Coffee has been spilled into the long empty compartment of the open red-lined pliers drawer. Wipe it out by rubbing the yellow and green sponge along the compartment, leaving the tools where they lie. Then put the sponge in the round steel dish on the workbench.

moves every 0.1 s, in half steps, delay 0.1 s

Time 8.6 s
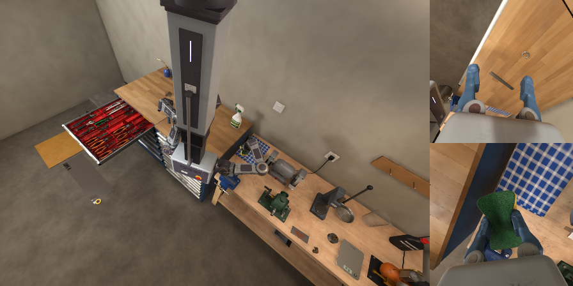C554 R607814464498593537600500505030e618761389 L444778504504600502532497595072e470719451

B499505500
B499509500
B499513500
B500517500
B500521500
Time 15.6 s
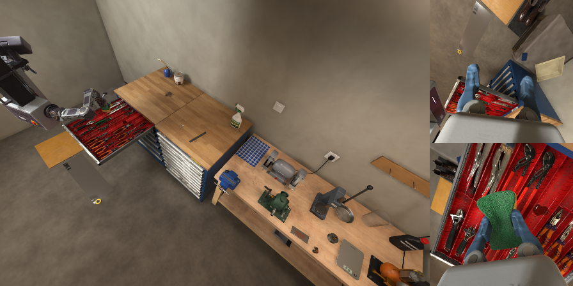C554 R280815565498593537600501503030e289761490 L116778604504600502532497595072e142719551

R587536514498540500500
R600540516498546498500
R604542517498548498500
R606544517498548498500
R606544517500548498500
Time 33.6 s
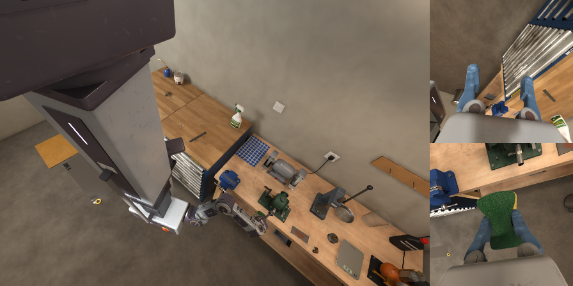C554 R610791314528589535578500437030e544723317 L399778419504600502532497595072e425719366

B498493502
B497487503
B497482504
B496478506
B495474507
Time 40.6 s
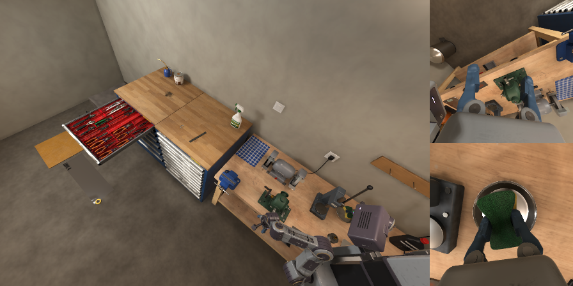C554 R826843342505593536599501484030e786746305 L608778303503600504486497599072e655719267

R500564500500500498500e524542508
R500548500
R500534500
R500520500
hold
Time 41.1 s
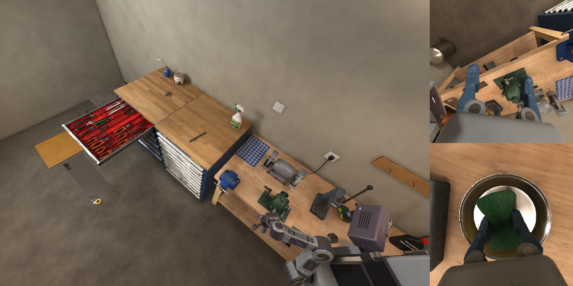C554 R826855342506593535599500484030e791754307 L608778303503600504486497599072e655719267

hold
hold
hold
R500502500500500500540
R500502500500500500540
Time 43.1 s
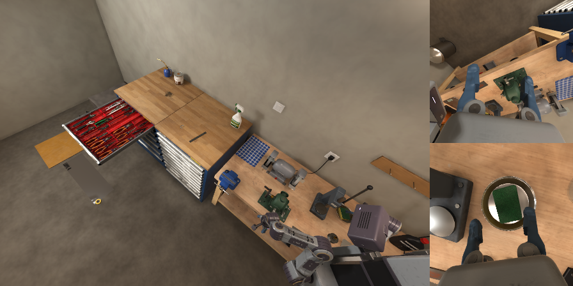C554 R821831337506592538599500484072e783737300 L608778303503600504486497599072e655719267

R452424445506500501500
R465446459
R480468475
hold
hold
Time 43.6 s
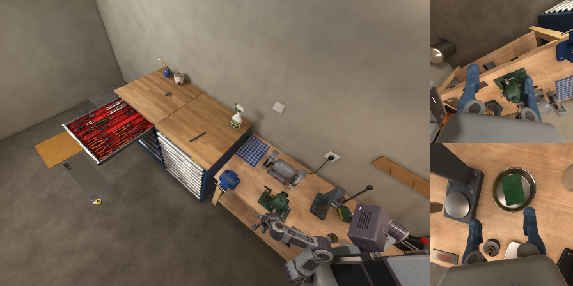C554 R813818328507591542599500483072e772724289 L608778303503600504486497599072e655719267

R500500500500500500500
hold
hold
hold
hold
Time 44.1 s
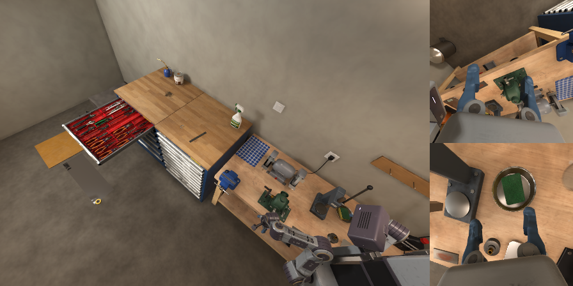C554 R813818327507591542599500483072e772724289 L608778303503600504486497599072e655719267

hold
hold
hold
hold
hold
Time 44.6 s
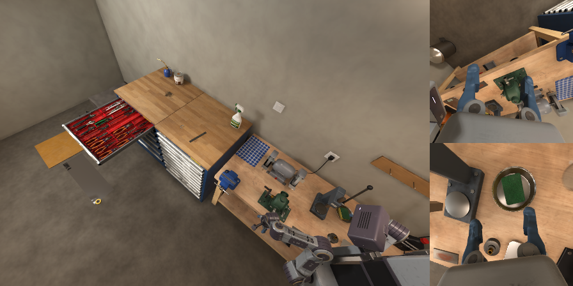C554 R813818327507591541599500483072e772724289 L608778303503600504486497599072e655719267

hold
hold
hold
hold
hold
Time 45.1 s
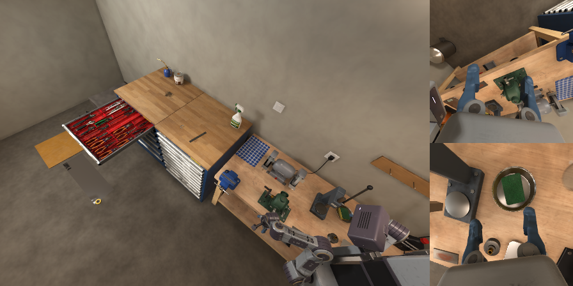C554 R813818327507591541599500483072e772724289 L608778303503600504486497599072e655719267

done
